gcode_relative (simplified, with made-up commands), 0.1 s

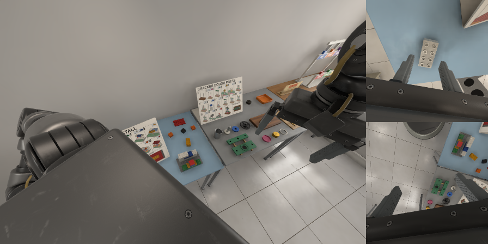R 383 -50 550, 0 0 -100, 0 100 0, 110. L -150 496 55, 0 -1 -100, 61 -79 1, 51. Base. Camera 110 48 806, 50 40 -77, 62 -78 0

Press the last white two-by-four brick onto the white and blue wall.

T2 G91 G1 X1.8 Y0.9 Z-7.1 A0.3 B0.0 C0.0 S50.5
